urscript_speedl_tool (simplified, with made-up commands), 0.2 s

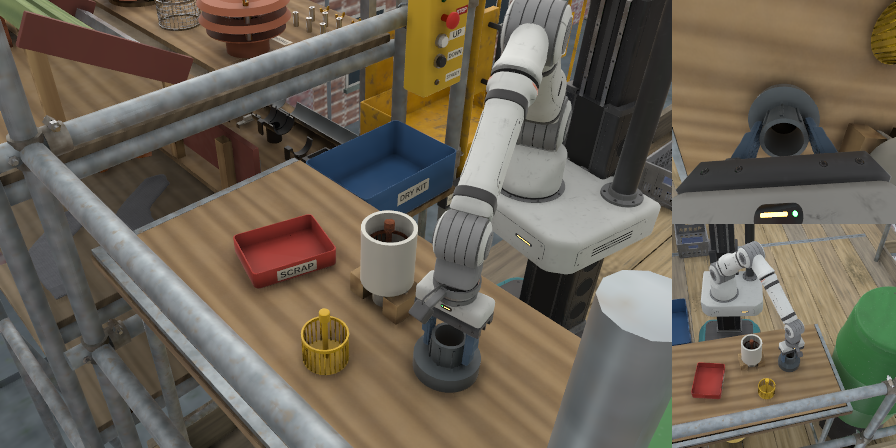R 169 799 713, 1 100 2, -79 -1 62, 60. Camera 866, -1 61 79, 100 1 0

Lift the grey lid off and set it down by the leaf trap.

speedl(in_tool([0.000, 0.000, 0.003, 0.00, 0.00, 0.00]), a=5)
rq_move(83)
